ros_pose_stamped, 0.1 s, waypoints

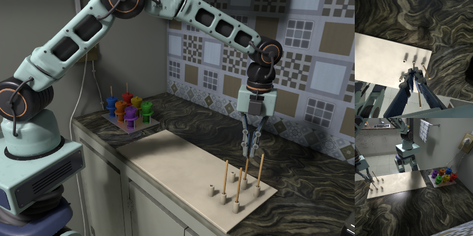R 330 -514 150, 0 1 -100, 14 -99 -1, 4. Base. Camera -378 -642 560, 81 41 -42, 46 -89 2
pose: {position: {x: 0.3304, y: -0.5141, z: 0.1500}, orientation: {x: -0.998, y: -0.069, z: 0.001, w: 0.003}}
gripper: {position: 0.0043}
base: {forward: 0.0000, left: 0.0000, turn_left: 0.000}

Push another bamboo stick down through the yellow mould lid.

pose: {position: {x: 0.3304, y: -0.5141, z: 0.1700}, orientation: {x: -0.998, y: -0.069, z: -0.001, w: 0.004}}
gripper: {position: 0.0000}
base: {forward: 0.0007, left: 0.0002, turn_left: 0.000}
